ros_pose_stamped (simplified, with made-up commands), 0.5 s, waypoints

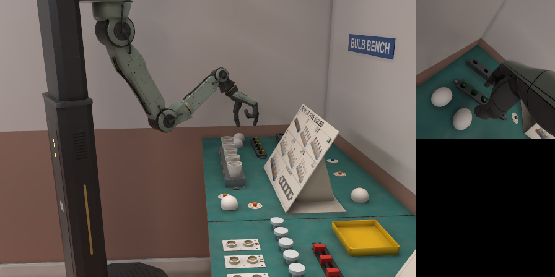R 697 9 118, 4 -3 -100, 89 -45 4, 39, tips 19 14 149, 20 92 150, 8 53 90, -14 49 79. Base. Camera -460 -1529 593, 50 82 -28, 85 -52 -2
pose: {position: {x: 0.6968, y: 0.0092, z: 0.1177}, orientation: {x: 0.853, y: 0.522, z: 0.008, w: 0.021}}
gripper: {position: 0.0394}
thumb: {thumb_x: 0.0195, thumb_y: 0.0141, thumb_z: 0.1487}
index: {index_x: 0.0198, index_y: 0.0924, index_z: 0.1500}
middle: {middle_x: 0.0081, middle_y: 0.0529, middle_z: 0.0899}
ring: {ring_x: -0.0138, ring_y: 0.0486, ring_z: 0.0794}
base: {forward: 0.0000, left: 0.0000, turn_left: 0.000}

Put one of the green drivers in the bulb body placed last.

pose: {position: {x: 0.7586, y: 0.0324, z: 0.0859}, orientation: {x: 0.893, y: 0.449, z: 0.019, w: 0.035}}
gripper: {position: 0.0135}
thumb: {thumb_x: 0.0193, thumb_y: 0.0334, thumb_z: 0.1487}
index: {index_x: 0.0202, index_y: 0.0773, index_z: 0.1502}
middle: {middle_x: 0.0082, middle_y: 0.0529, middle_z: 0.0898}
ring: {ring_x: -0.0138, ring_y: 0.0486, ring_z: 0.0795}
